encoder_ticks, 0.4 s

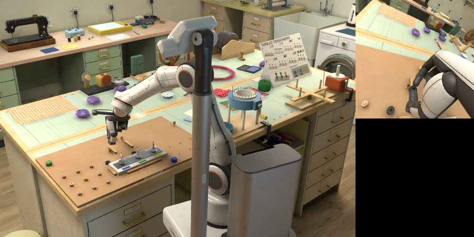R joints -26 16 109 -48 28 63, 650 245 98, 4 13 -99, 99 -17 2, 4, tips 25 47 155, 26 82 158, 9 63 90, -14 59 80, -31 59 73. Torso joints 516. Base. Camera -973 645 1042, 81 -37 -45, -41 -91 0
1757,2227,3291,1506,2371,2767,4,25,47,155,26,82,158,9,63,90,-14,59,80,-31,59,73,516,0,0,2048

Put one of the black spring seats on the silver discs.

1731,2077,3451,1514,2368,2759,0,26,58,151,28,72,153,9,64,89,-15,61,79,-30,59,73,515,0,0,2048
